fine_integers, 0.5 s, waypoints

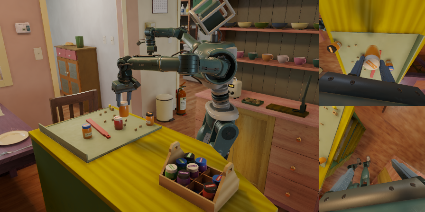R 399 -310 302, 0 0 -100, 0 -100 0, 110. L 528 291 212, 13 -17 -98, 83 56 1, 43. Base. Camera 366 1465 624, -1 -94 -34, -100 2 -1
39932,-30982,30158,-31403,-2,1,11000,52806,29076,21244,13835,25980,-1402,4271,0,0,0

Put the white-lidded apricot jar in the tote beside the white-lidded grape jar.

39915,-30974,30131,-31411,-7,-12,11000,42540,45546,22698,12296,26721,-1231,3243,17,-15,0
